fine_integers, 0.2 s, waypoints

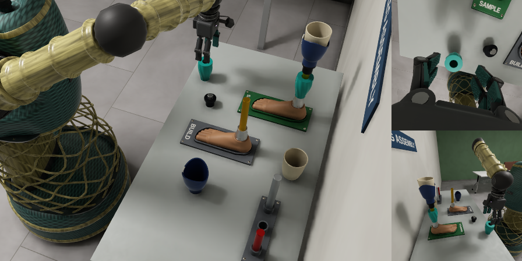R 622 206 150, 0 -1 -100, -18 -98 1, 78. Base. Camera 809 -921 1192, -12 59 -80, 98 20 0
62243,20554,15007,31215,-2777,-43,7828,0,0,0

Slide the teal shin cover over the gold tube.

61808,21275,12987,31262,-2778,-50,7829,-6,0,-3
